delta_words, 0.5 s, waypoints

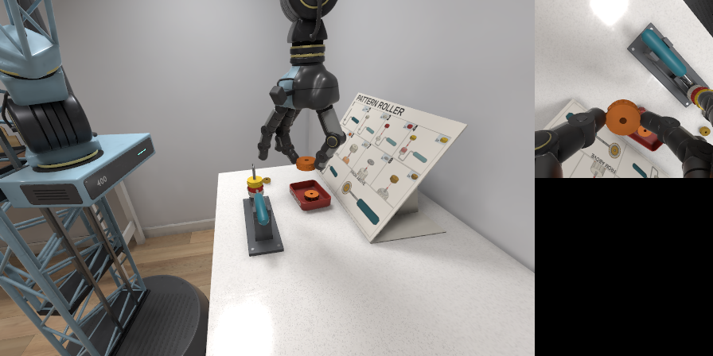R 70 199 462, 1 100 0, -75 1 66, 39, tips 0 -33 176, 30 94 176, 0 29 178, -30 96 176. Base. Camera 404, -3 47 88, 100 6 0

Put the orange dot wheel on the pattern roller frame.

R left 117 away 129 ccw 2 tipleft 1 close 15t500512497i500501500m500482495r500500500
